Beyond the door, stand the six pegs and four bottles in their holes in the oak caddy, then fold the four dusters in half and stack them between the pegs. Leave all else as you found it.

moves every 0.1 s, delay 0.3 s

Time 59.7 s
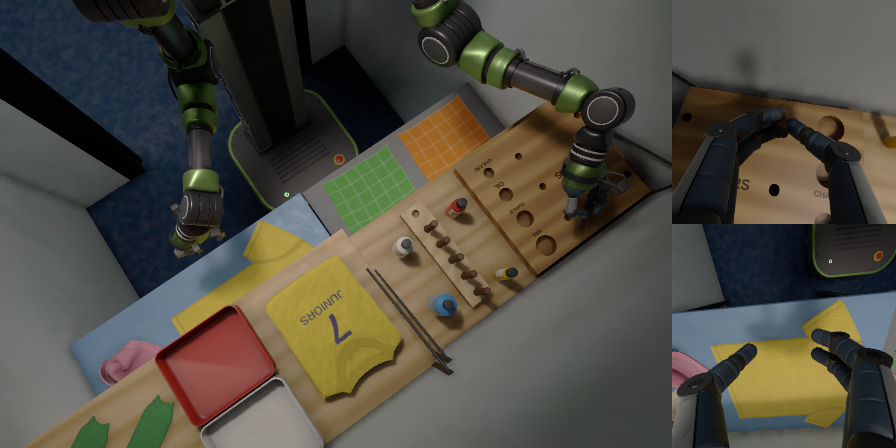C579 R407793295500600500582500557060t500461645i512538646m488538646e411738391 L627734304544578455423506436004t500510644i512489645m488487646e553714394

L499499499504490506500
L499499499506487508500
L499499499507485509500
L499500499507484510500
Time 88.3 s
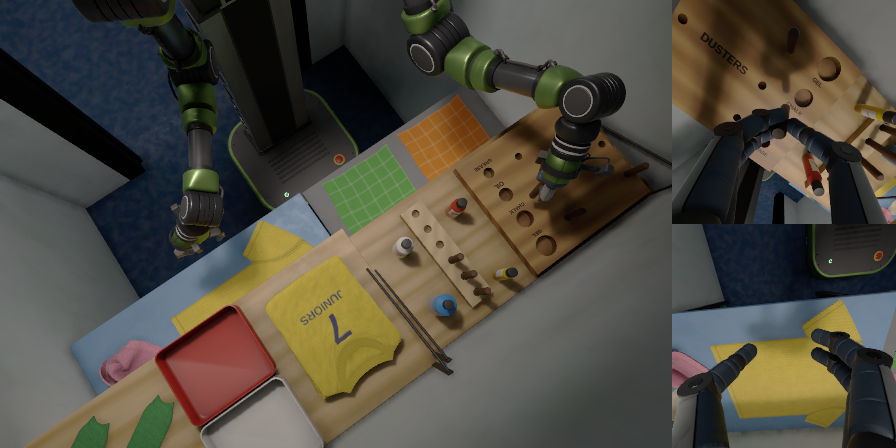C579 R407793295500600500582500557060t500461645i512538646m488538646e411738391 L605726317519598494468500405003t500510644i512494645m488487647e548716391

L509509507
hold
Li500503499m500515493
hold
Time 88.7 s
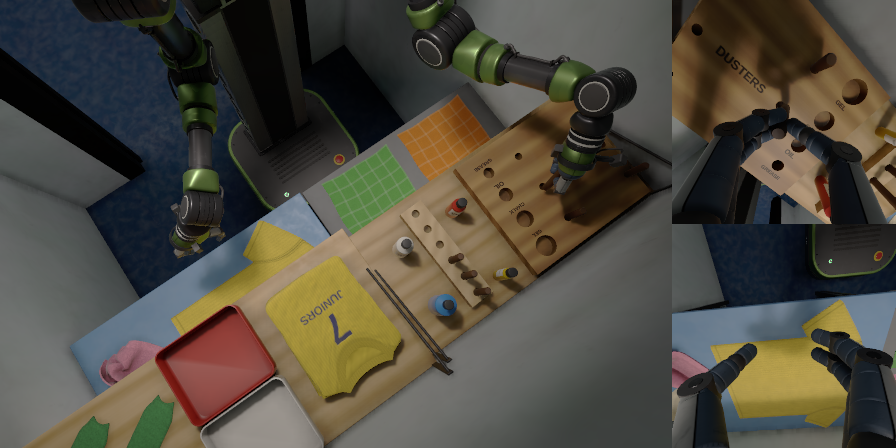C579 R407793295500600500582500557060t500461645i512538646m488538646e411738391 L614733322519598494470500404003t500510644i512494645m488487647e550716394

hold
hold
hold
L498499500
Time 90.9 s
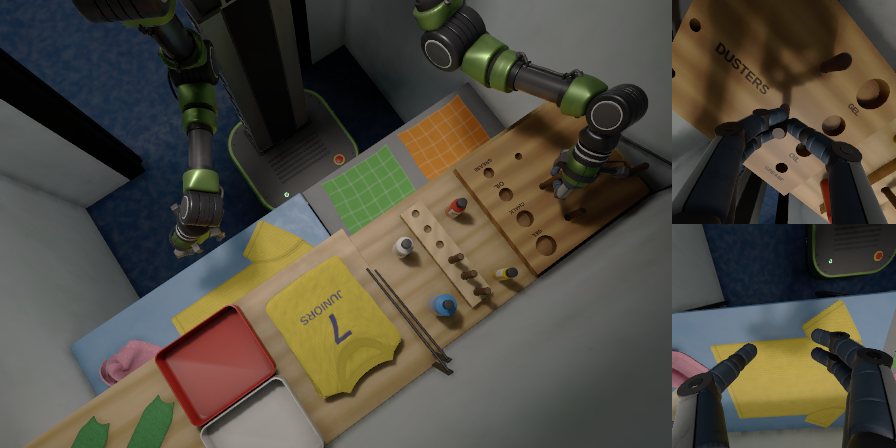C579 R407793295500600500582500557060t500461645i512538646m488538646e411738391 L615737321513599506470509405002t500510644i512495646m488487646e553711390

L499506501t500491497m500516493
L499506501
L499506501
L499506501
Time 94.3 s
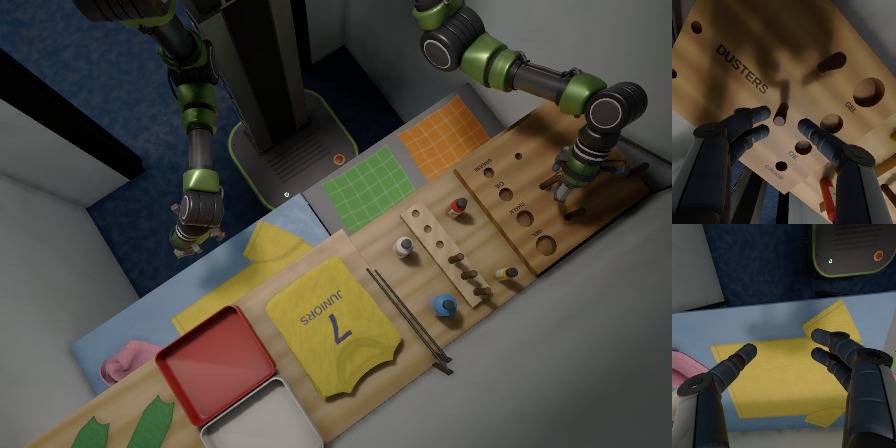C579 R407793295500600500582500557060t500461645i512538646m488538646e411738391 L613732320516599503469508405030t500524646i512477647m488477647e553712390

L468491485488510484500
L468491484488511484500
L469492484489511484500
L469491485489511484500
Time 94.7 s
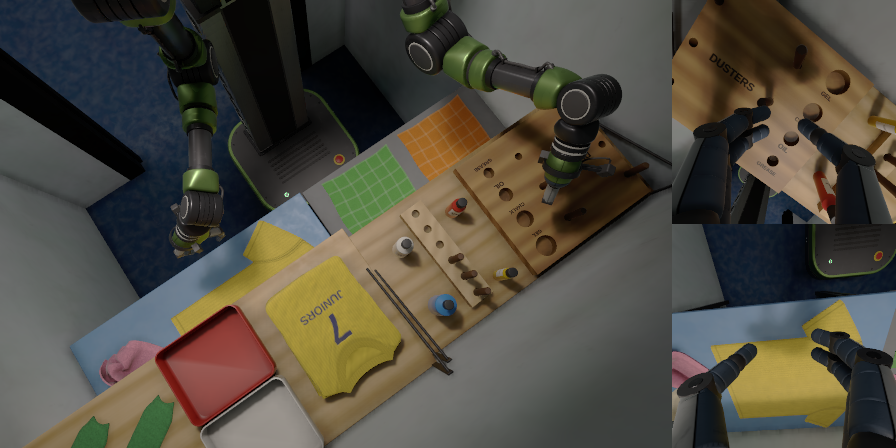C579 R407793295500600500582500557060t500461645i512538646m488538646e411738391 L604727315532594489460503409030t500524646i512477647m488477647e544719392

L469492485488510484500
L469491485488510484500
L469492485488510484500
L469492485488511484500
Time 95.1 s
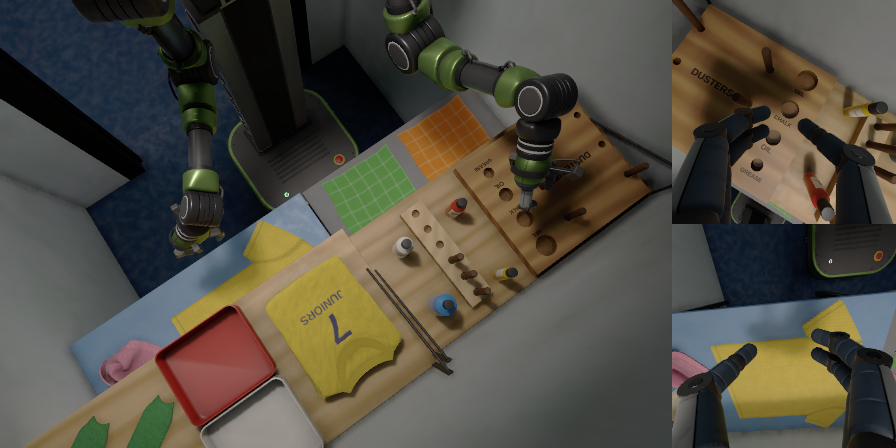C579 R407793295500600500582500557060t500461645i512538646m488538646e411738391 L594724309546584473449500414030t500524646i512477647m488477647e534726396

L468494484488511484500
L468496482487511484500
L466500480486511485500
L465503478485511486500
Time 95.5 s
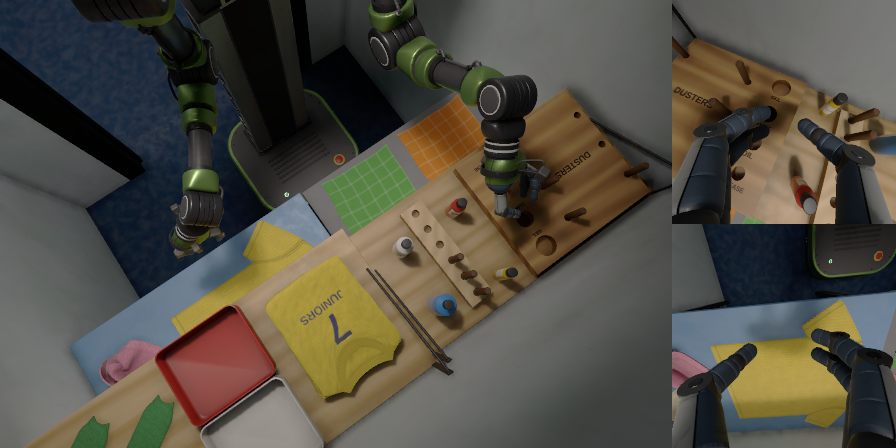C579 R407793295500600500582500557060t500461645i512538646m488538646e411738391 L585721303556570456439500421030t500524646i512477647m488477647e525731402

L464505477485511486500
L463506476485510486500
L463507476485510486500
L464508476485510487500
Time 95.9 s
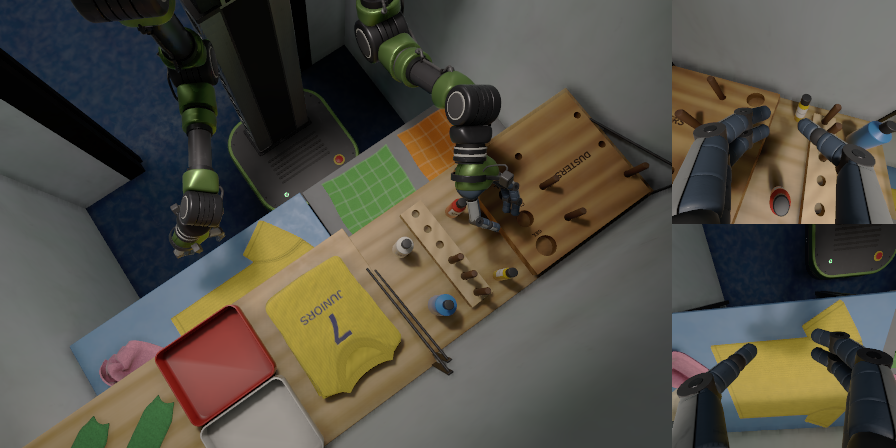C579 R407793295500600500582500557060t500461645i512538646m488538646e411738391 L574722295560552440430499429030t500524646i512477647m488477647e518735409

L469515478487510489500
L477524481490508491500
L486531485493505494500
L493532490
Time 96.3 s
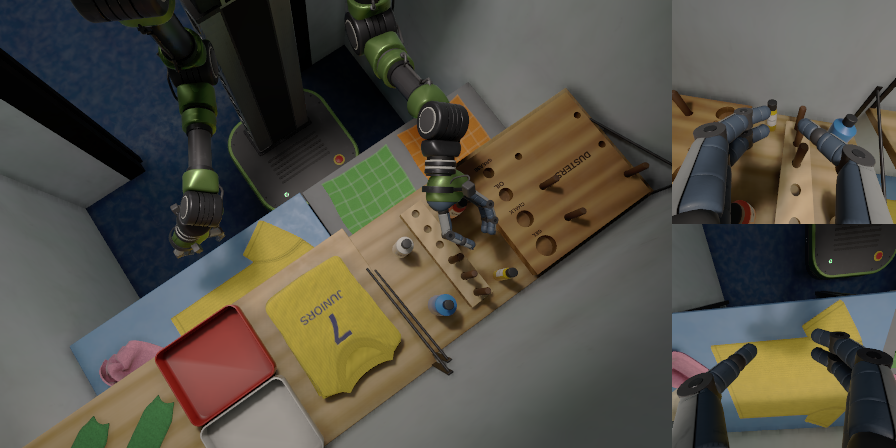C579 R407793295500600500582500557060t500461645i512538646m488538646e411738391 L562724286559532426422499437030t500524646i512477647m488477647e513737414

L497525495
hold
hold
hold
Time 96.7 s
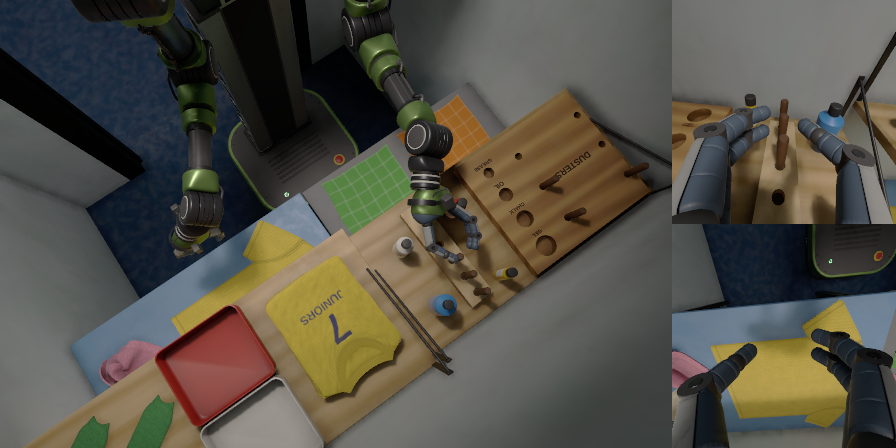C579 R407793295500600500582500557060t500461645i512538646m488538646e411738391 L558734282558524422419500441030t500524646i512477647m488477647e511737415

hold
L500502501
L500505500
L501510500
L501513500
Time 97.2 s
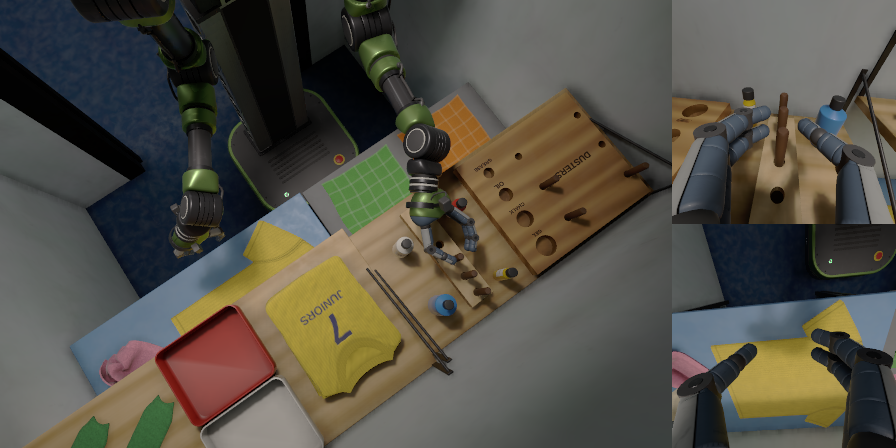C579 R407793295500600500582500557060t500461645i512538646m488538646e411738391 L558735282557524422419500441030t500524646i512477647m488477647e511737416

L501516501500501500500
L501516501
L501514501
L501511500
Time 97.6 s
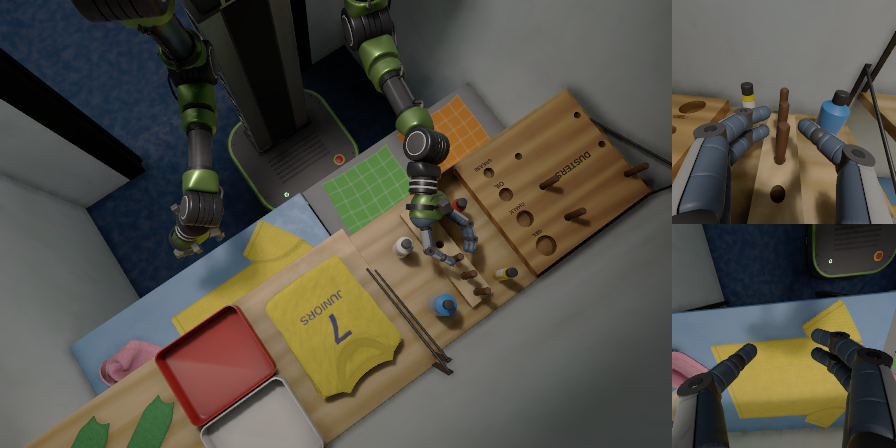C579 R407793295500600500582500557060t500461645i512538646m488538646e411738391 L559739281557524422419500441030t500524646i512477647m488477647e511737416

L500506500
hold
hold
hold
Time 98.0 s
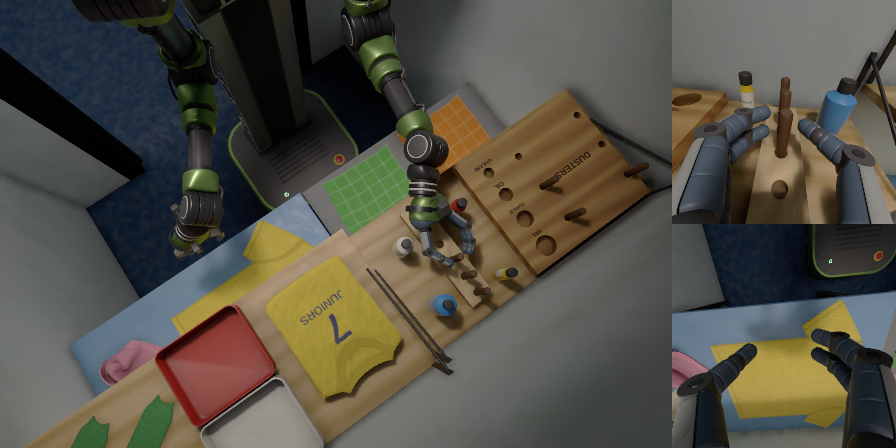C579 R407793295500600500582500557060t500461645i512538646m488538646e411738391 L559744281557525421419500442030t500524646i512477647m488477647e511737416

Lt500496500i500505500m500504500
Lt500495500i500506500m500505500
Lt500495500i500506500m500505500
Lt500495500i500506500m500505500
Lt500495500i500506500m500505500
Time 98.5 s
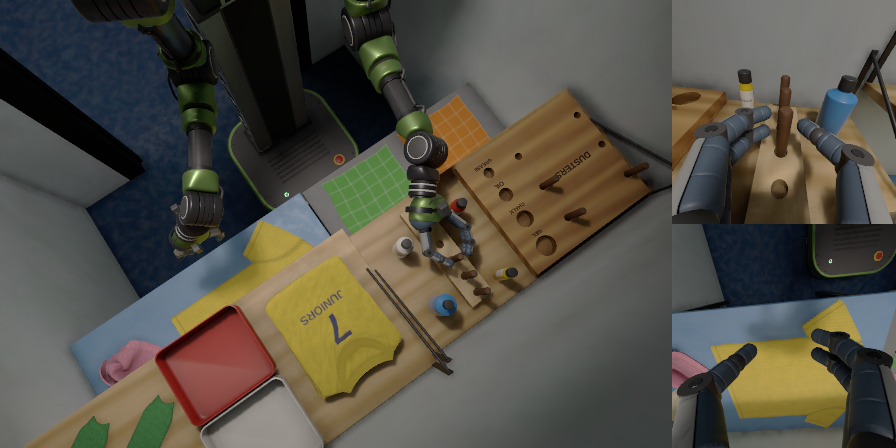C579 R407793295500600500582500557060t500461645i512538646m488538646e411738391 L559744281557524421419500442024t500521646i512480647m488480647e511737416

Lt500495500i500506500m500505500
Lt500497500i500503500m500505500
Lt500500499i500501499m500505500
Lt500495498i500505498m500503499
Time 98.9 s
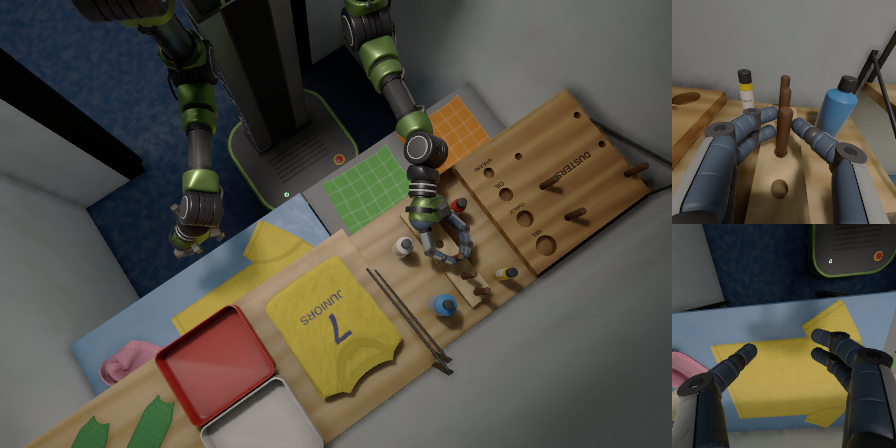C579 R407793295500600500582500557060t500461645i512538646m488538646e411738391 L559744281557525421419500442013t500516646i512486647m488485647e511737416

Lt500490496i500508497m500505497
Lt500485494i500511496m500508496
Li500511496m500509496
Li500512496
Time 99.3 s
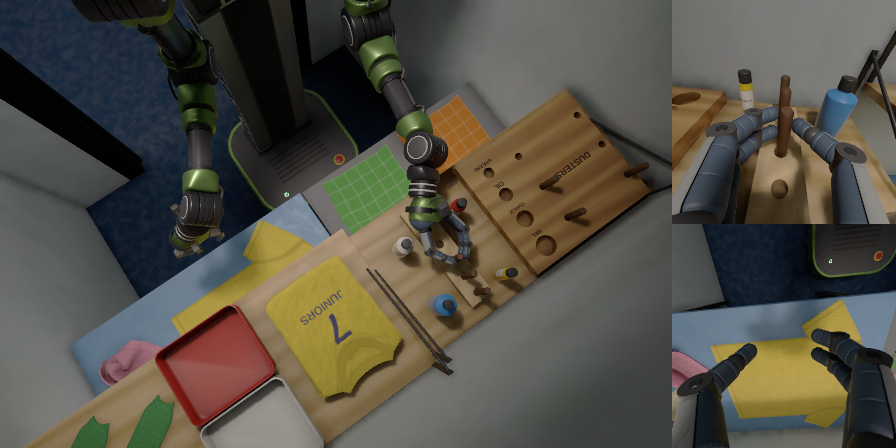C579 R407793295500600500582500557060t500461645i512538646m488538646e411738391 L559744281557525421419500442011t500516645i512487647m488487647e511737416

Lm500510496
hold
Li500512495
hold
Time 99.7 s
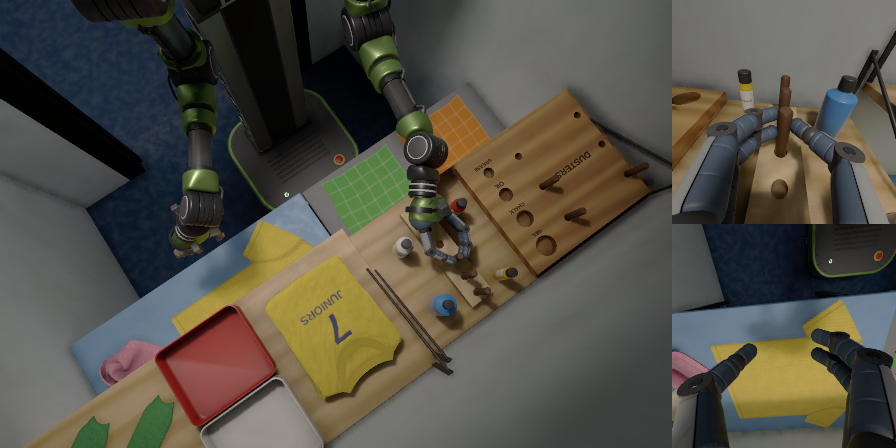C579 R407793295500600500582500557060t500461645i512538646m488538646e411738391 L559744281557525421419500442010t500514645i512487647m488487646e511737416

hold
L500490501
L500478502
L500461502
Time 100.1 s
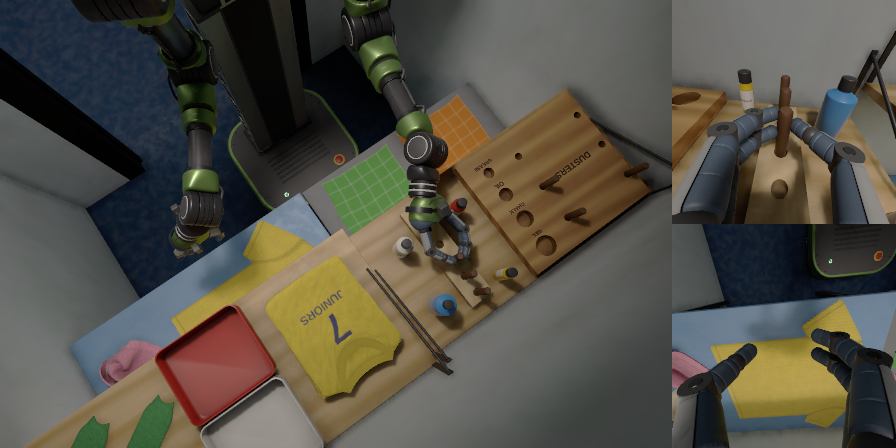C579 R407793295500600500582500557060t500461645i512538646m488538646e411738391 L559744281557525421419500442010t500514645i512487647m488487646e511737416

L502450504
L505444507500499500500
L510446512500498500500
L519458520500496500500
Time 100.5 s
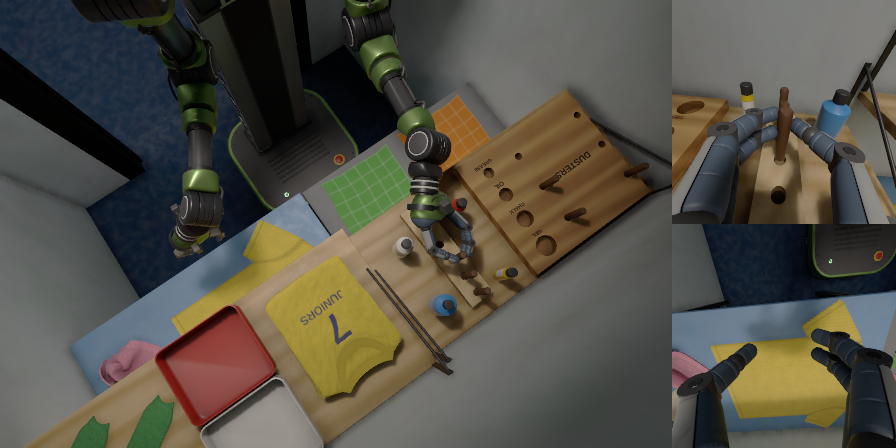C579 R407793295500600500582500557060t500461645i512538646m488538646e411738391 L559734281556524421419500442010t500514645i512487647m488487646e512737415

L528473527500493500500
L537486535500491500500
L542494539500489500500
L545497541500488500500
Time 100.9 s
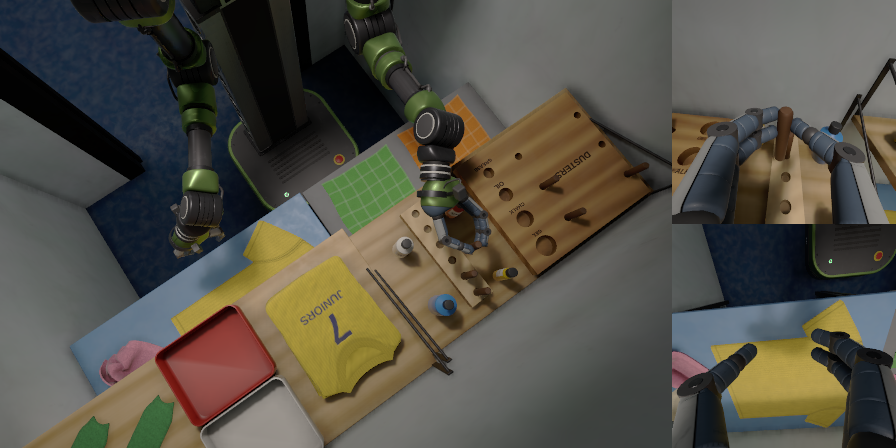C579 R407793295500600500582500557060t500461645i512538646m488538646e411738391 L564719286559525423421500439010t500514645i512487647m488487646e513737414

L545499541500488500500
L545499541500488500500
L545499541500488499500
L546499541500488499500
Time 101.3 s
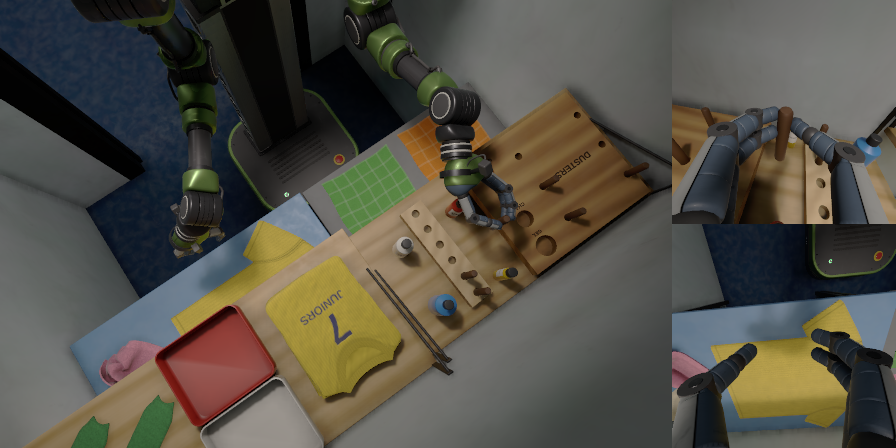C579 R407793295500600500582500557060t500461645i512538646m488538646e411738391 L579718299568525431429500429010t500514645i512487647m488487646e513738419

L546499541500488500500
L546499541499488500500
L545499541500488500500
L546501540500488500500
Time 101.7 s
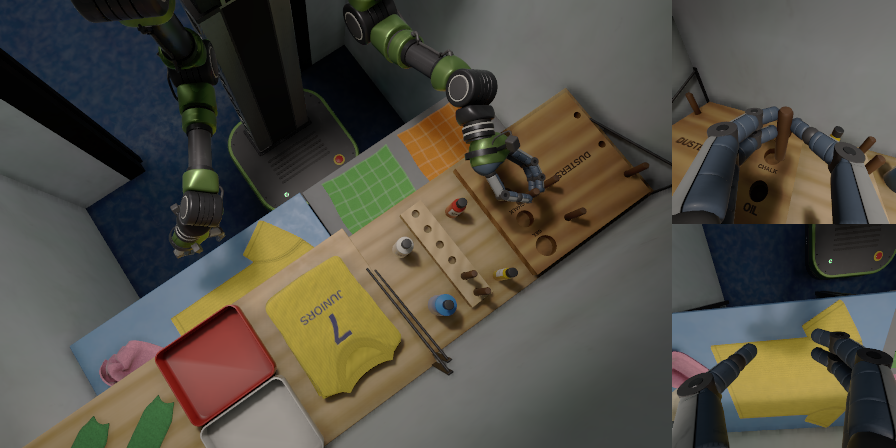C579 R407793295500600500582500557060t500461645i512538646m488538646e411738391 L594718313577525441439500421010t500514645i512487647m488487646e514738423

L546503539500489500500
L548508536500490500500
L549511534500491500500
L550514532500491499500
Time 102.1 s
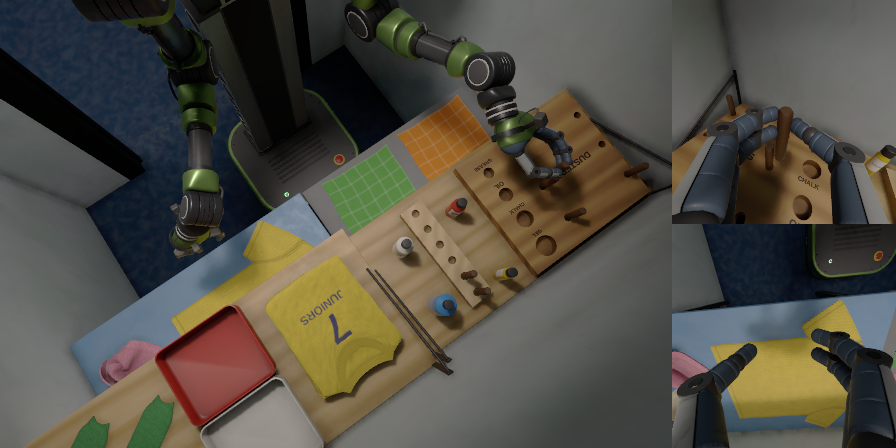C579 R407793295500600500582500557060t500461645i512538646m488538646e411738391 L609718326584525451450500414010t500514645i512487647m488487646e515738424

L550516531500492499500
L550517530500492500500
L550519529500493500500
L549521527500494500500
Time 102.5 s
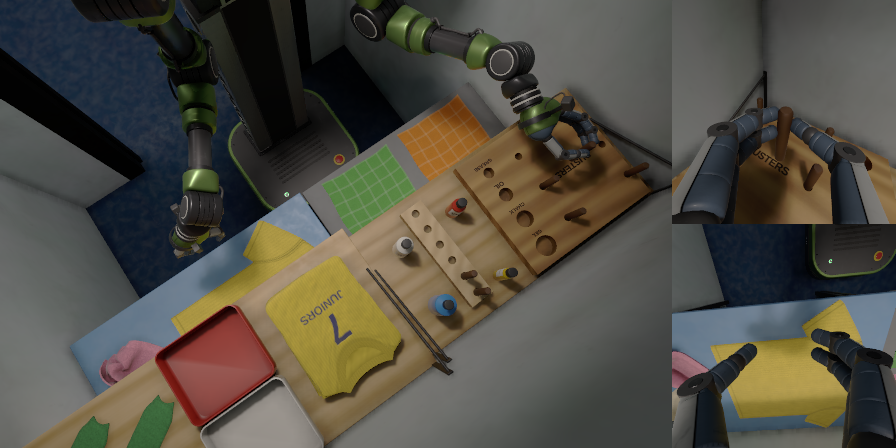C579 R407793295500600500582500557060t500461645i512538646m488538646e411738391 L626723337588524459458500409010t500514645i512487647m488487646e519738424

L547525524500496500500t500488496
L539525519500497500500
L530522514
L517514508
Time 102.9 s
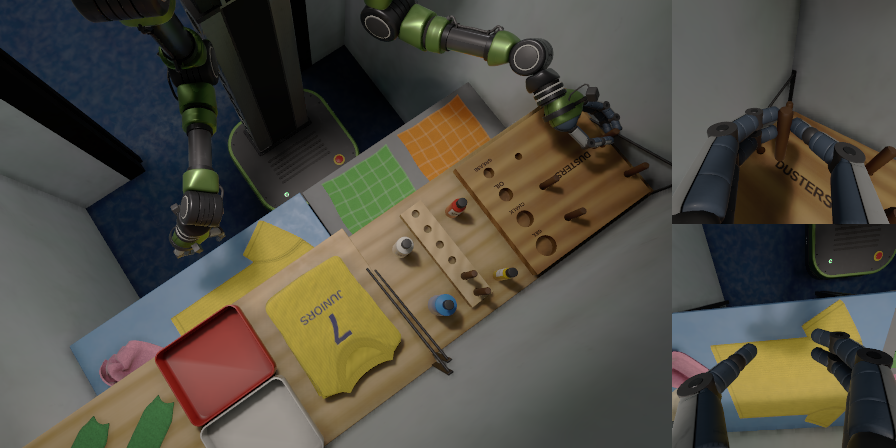C579 R407793295500600500582500557060t500461645i512538646m488538646e411738391 L643730346591524465464500407010t500514645i512487647m488487646e525736423

hold
hold
hold
hold
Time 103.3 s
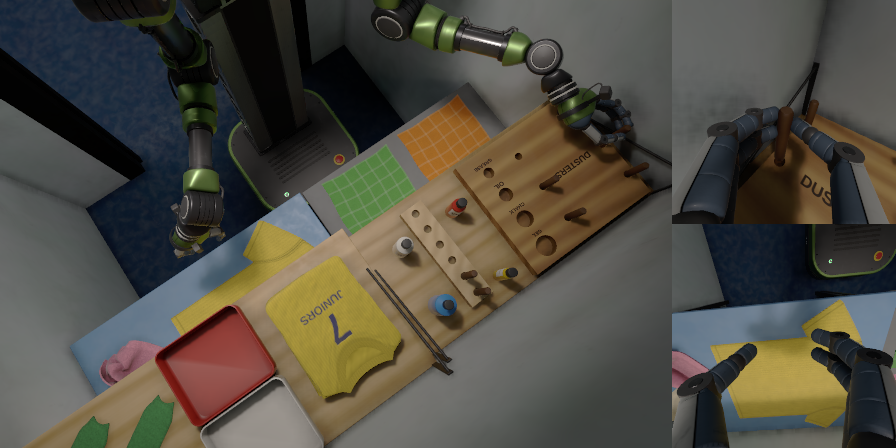C579 R407793295500600500582500557060t500461645i512538646m488538646e411738391 L651736350591525467466500406010t500515645i512487647m488487646e529735423

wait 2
L498501500
L497503500
L497504500
L498504500
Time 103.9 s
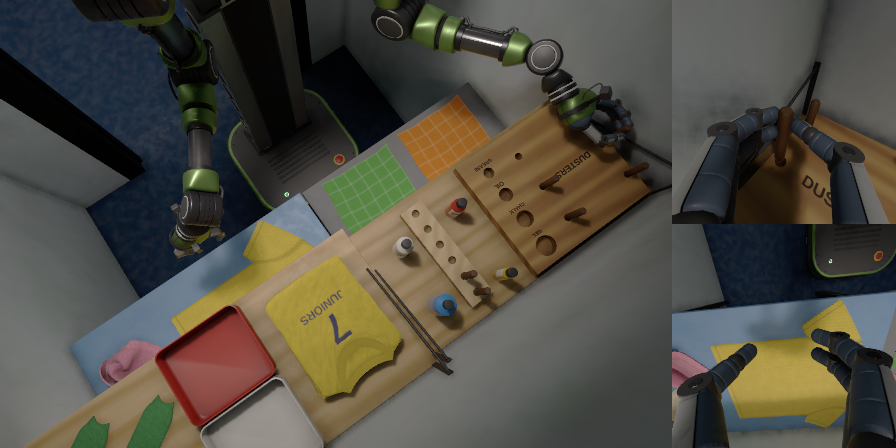C579 R407793295500600500582500557060t500461645i512538646m488538646e411738391 L651736349591525467466500406010t500515645i512487647m488487646e529735423

L498505501
L499506501
L499506501
L499505501
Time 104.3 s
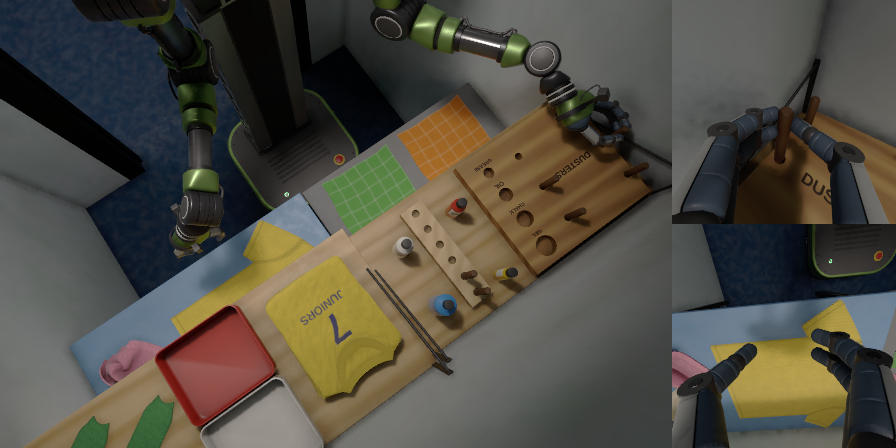C579 R407793295500600500582500557060t500461645i512538646m488538646e411738391 L650738349591525467466500406010t500515645i512487647m488487646e529735423

L499505501
L499505501
L499506501
L499506501
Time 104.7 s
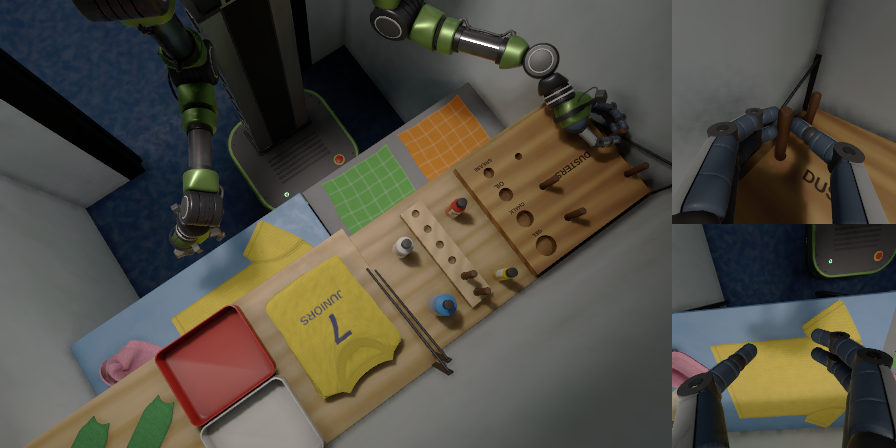C579 R407793295500600500582500557060t500461645i512538646m488538646e411738391 L650740349591525467466500406010t500515645i512487647m488487646e528735423

L499506500
L499505500
L499506500
L499506501
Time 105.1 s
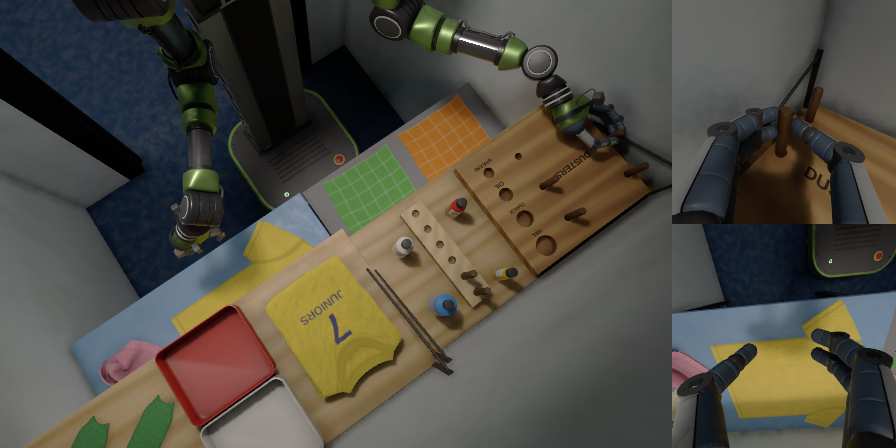C579 R407793295500600500582500557060t500461645i512538646m488538646e411738391 L650742349591525467466500406010t500515645i512487647m488487646e528736423

L499506501
L499505501
L499499501
hold
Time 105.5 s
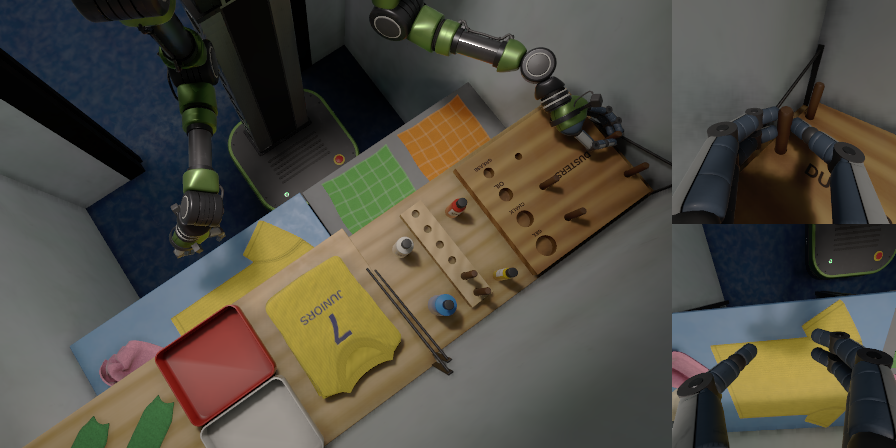C579 R407793295500600500582500557060t500461645i512538646m488538646e411738391 L650744349591524467466500406010t500515645i512487647m488487646e528736423

hold
hold
hold
hold
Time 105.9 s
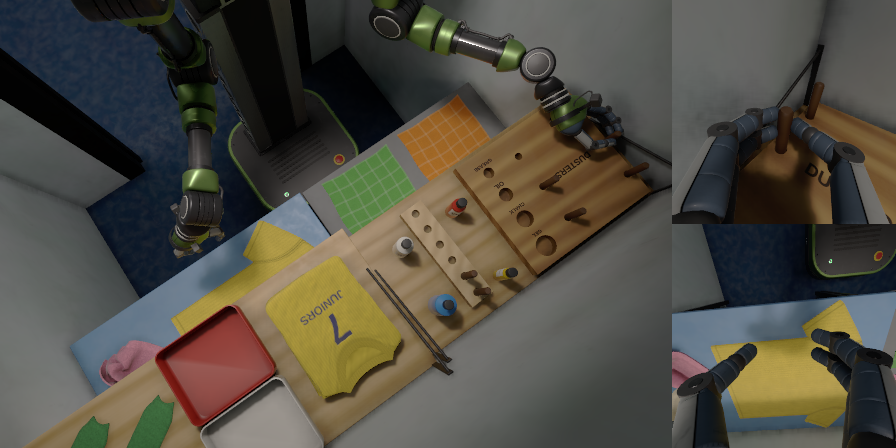C579 R407793295500600500582500557060t500461645i512538646m488538646e411738390 L650744349591524467466500406010t500515645i512487647m488487646e528736423

Lt500492497i500507497m500506498
Lt500499500i500501500m500501500
Lt500501500i500499500m500499500
Lt500502500i500498500m500498500
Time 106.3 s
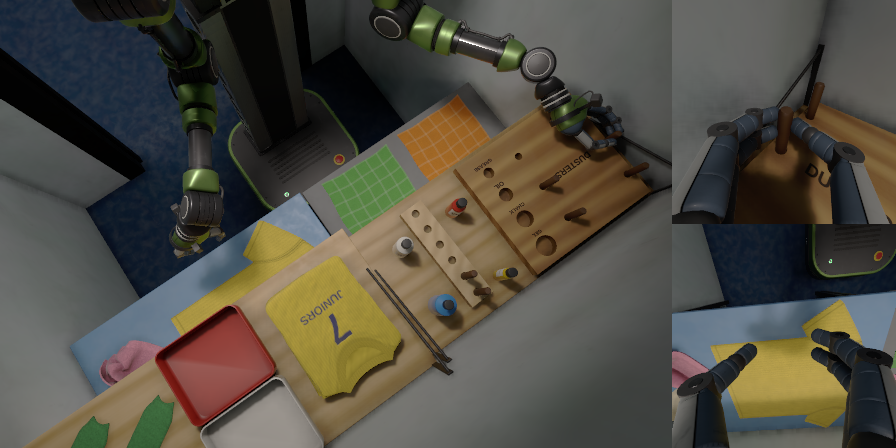C579 R407793295500600500582500557060t500461645i512538646m488538646e411738391 L650743349591525467466500406010t500515645i512487647m488487646e528736423

Lt500503500i500497500m500496500
Lt500506500i500492500m500494500
Lt500507500i500492500m500493500
hold
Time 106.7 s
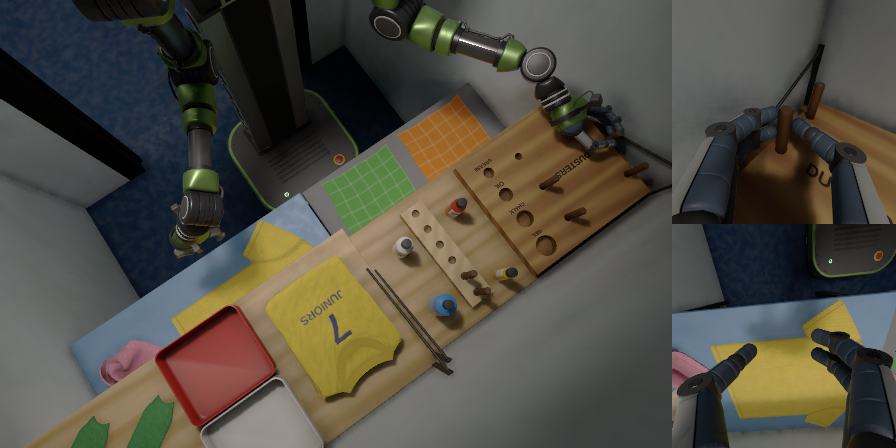C579 R407793295500600500582500557060t500461645i512538646m488538646e411738391 L650744349591525467466500406016t500517646i512485647m488484647e528736423

Li500497499
hold
Lm500499500
hold
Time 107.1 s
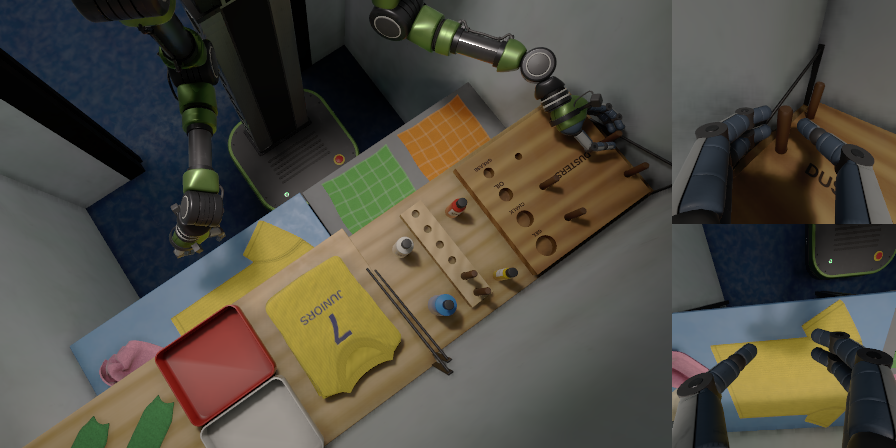C579 R407793295500600500582500557060t500461645i512538646m488538646e411738391 L650744349591525467466500406030t500524646i512477646m488478647e528736423

L497496501
L491490504
L483483504
L473476502500502500500
L466472495500503500500
L462473485500505500500
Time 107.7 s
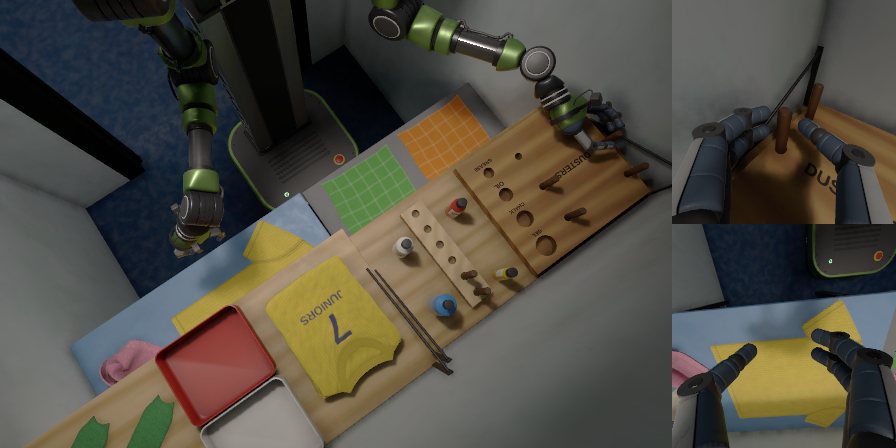C579 R407793295500600500582500557060t500461645i512538646m488538646e411738391 L648741350591525467466500406030t500524646i512477646m488477647e526736424

L460476476500507500500
L460479470500508500500
L459480467500509500500
L459480467500509501500
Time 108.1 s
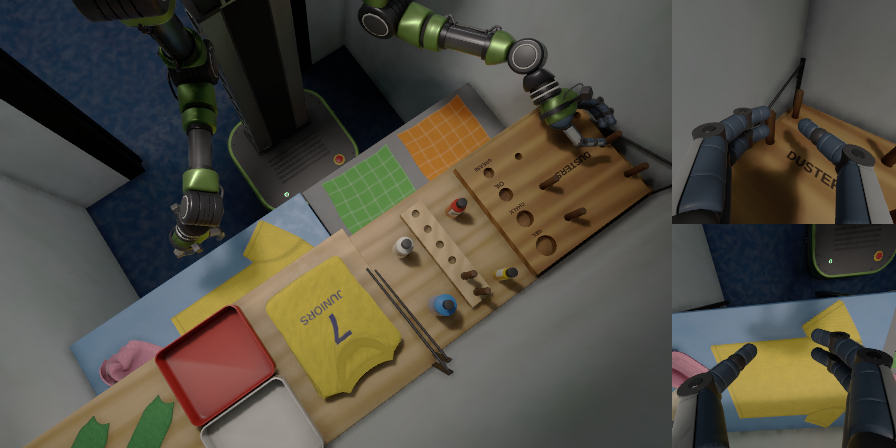C579 R407793295500600500582500557060t500461645i512538646m488538646e411738391 L637733346589525463461500408030t500524646i512477646m488477647e521738426

L458482467500509501500
L459485466500509501500
L459490465500508500500
L459494464500509500500
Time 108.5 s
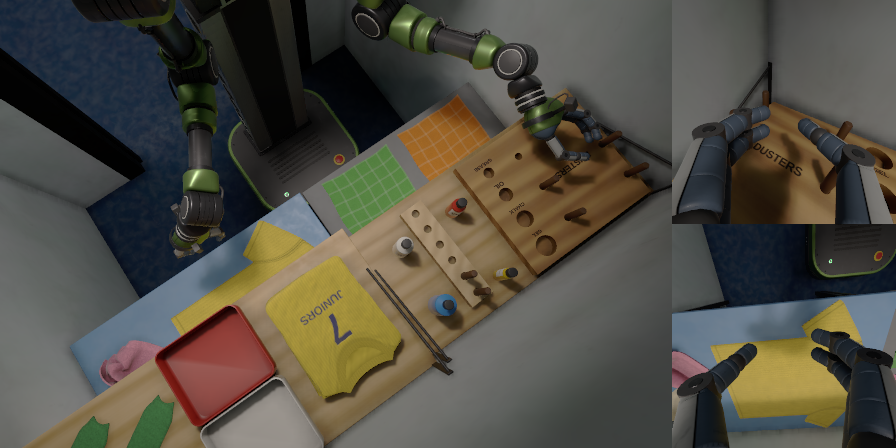C579 R407793295500600500582500557060t500461645i512538646m488538646e411738390 L623727335585526454453500412030t500524646i512477646m488477647e518738425

L458497463500509500500
L458498463500509500500
L458499463500509500500
L459499463500509500500
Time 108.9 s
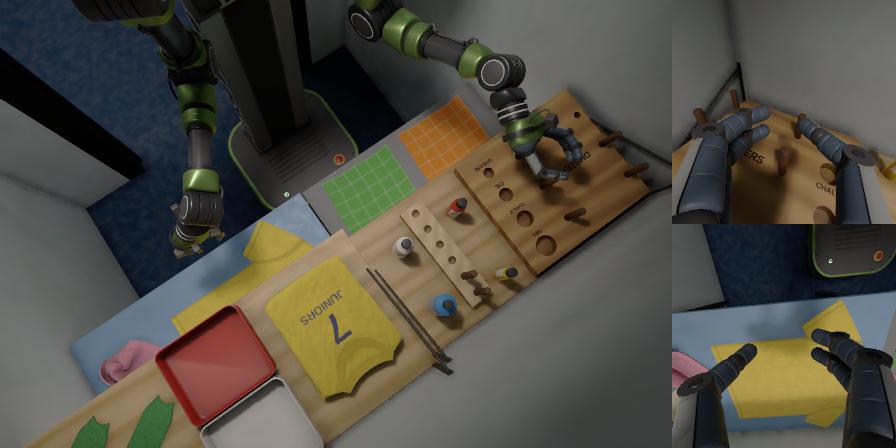C579 R407793295500600500582500557060t500461645i512538646m488538646e411738391 L610724322580526446444500417030t500524646i512477646m488477647e516738424

L459499463500509501500
L459499463500509501500
L459499463501509500500
L458499463501509500500
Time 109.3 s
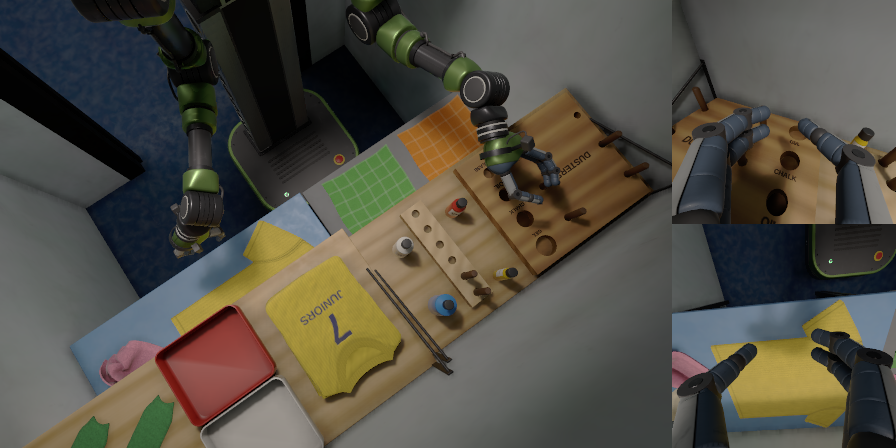C579 R407793295500600500582500557060t500461645i512538646m488538646e411738391 L596724309575526439437500423030t500524646i512477646m488477647e515738421

L458498463500509500500
L458498463500509501500
L459499463500509501500
L461501463500509500500
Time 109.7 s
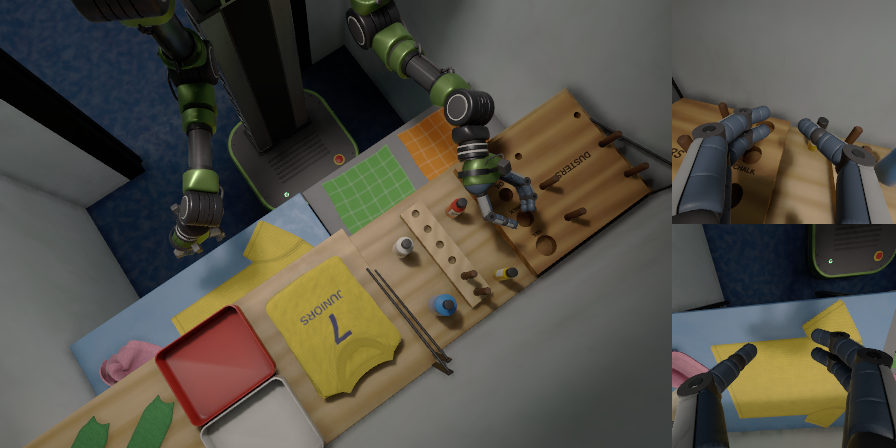C579 R407793295500600500582500557060t500461645i512538646m488538646e411738391 L583724296568527432429501429030t500524646i512477646m488477647e515737417

L465507464500508500500
L472517466500507500500
L481528469500506500500
L490539475
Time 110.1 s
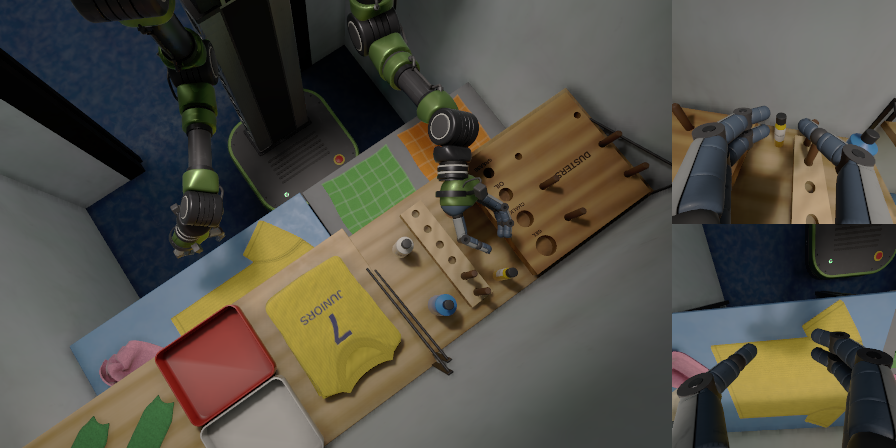C579 R407793295500600500582500557060t500461645i512538646m488538646e411738391 L570725284561527426423500436030t500524646i512477646m488477647e515736411

L496543481
L499540489
L501530495
L501517499
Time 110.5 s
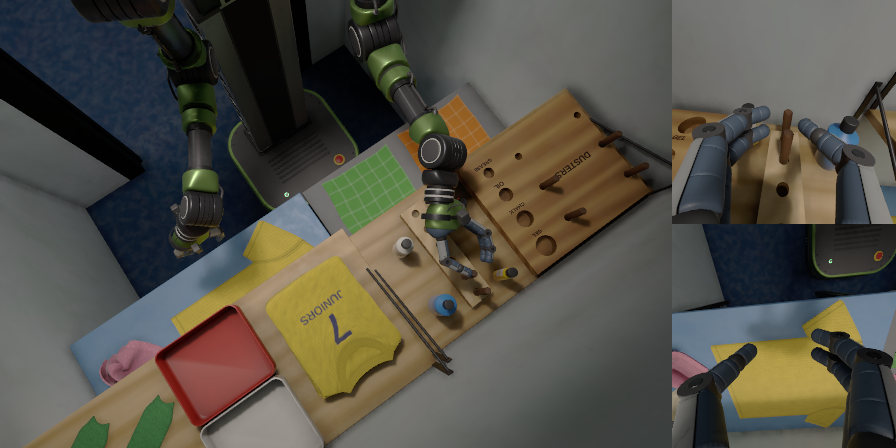C579 R407793295500600500582500557060t500461645i512538646m488538646e411738391 L565736274558527423420501440030t500524646i512477646m488477647e515734407

hold
hold
L500500502
hold
